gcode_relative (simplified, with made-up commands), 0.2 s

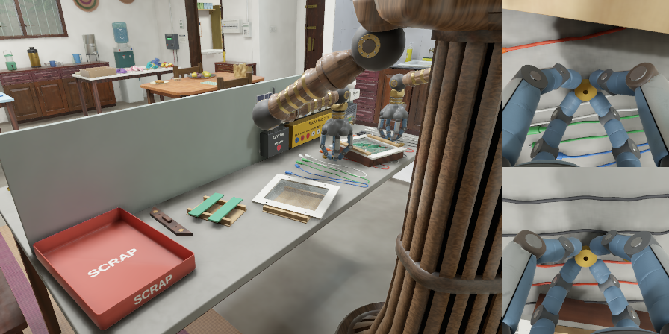R 846 -167 830, -1 0 -100, -100 4 1, 22, tips 0 -20 178, 21 0 178, -1 22 178, -21 -1 178. L 620 179 830, -1 0 -100, -18 -98 0, 22, tips 0 21 178, 20 0 178, 0 -21 178, -21 0 178. Base. Camera -799 576 1397, 92 -1 -39, -2 -100 -3

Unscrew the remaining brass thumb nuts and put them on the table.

T1 G91 G1 X0.0 Y-0.1 Z-9.1 A-0.2 B-0.1 C-0.2 S6.9
T1 M100 (thumb) 0.0 -1.0 0.5
T1 M100 (index) 2.4 -0.5 1.2
T1 M100 (middle) 0.4 2.0 0.6
T1 M100 (ring) -1.7 0.3 1.0
T2 G91 G1 X-0.4 Y-0.3 Z-9.4 A-0.3 B-0.2 C-0.1 S6.7
T2 M100 (index) 2.1 -0.2 0.7
T2 M100 (middle) -0.7 -1.0 0.5
T2 M100 (ring) -1.5 0.0 0.7
